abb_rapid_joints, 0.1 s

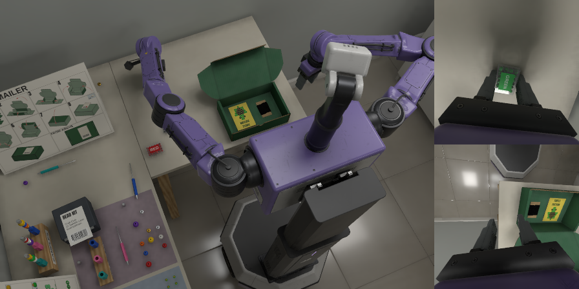R joints 93 68 87 134 -56 -98 81, 368 -180 954, 0 14 -99, -25 96 14, 45. L joints 85 22 64 35 -45 -84 -73, 665 304 814, 0 0 -100, 95 -30 0, 42. Torso joints 747. Base. Camera -304 433 2321, 37 -15 -91, -37 -93 0
T_ROB_R: MoveAbsJ [93.0,67.8,86.6,134.0,-56.2,-97.8,81.2], vmax, fine, tool0;
T_ROB_R: g_MoveTo 45.4;
T_ROB_L: MoveAbsJ [84.7,22.3,64.5,34.5,-45.2,-83.9,-73.5], vmax, fine, tool0;
T_ROB_L: g_MoveTo 42.3;
Set_torso [746.7];
Set_base [0.0,0.0,0.0];

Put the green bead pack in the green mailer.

T_ROB_R: MoveAbsJ [93.0,67.9,86.6,134.0,-56.3,-97.8,81.2], vmax, fine, tool0;
T_ROB_L: MoveAbsJ [87.6,24.4,63.8,38.9,-44.9,-85.0,-70.7], vmax, fine, tool0;
T_ROB_L: g_MoveTo 32.3;
Set_base [0.1,0.0,0.0];
